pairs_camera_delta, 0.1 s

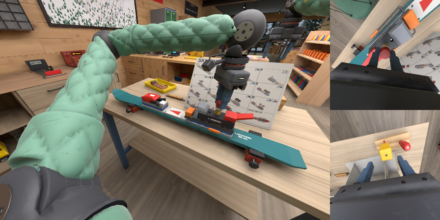R 567 -281 573, 1 83 55, 87 27 -41, 68. L 202 -26 397, 1 84 55, -2 -55 84, 28. Base. Camera 1223, 0 -83 -55

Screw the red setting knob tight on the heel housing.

R: position x=+0 y=+0 z=+0 | L: position x=+0 y=+1 z=+0 rotation rx=+0.0 ry=+0.9 rz=+0.7 grip=-8 | base forward=+0 left=+0 turn_left=+0.0
